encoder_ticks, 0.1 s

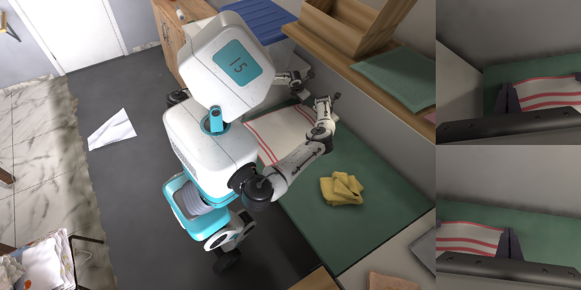R joints 90 0 -119 40 87 -53 57, 732 -83 457, 50 -7 -86, -14 -99 0, 2. L joints 82 6 -93 35 75 -54 26, 755 114 457, 50 -6 -86, -13 -99 0, 2. Torso joints 287. Base. Camera -207 -435 1452, 32 49 -81, 81 -58 -4
3077,2043,697,2499,3037,1448,2691,2,2981,2118,990,2441,2905,1438,2349,2,287,0,0,2048

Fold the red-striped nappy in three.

3072,2037,700,2490,3039,1448,2686,0,2978,2109,993,2426,2909,1440,2342,0,287,0,0,2048
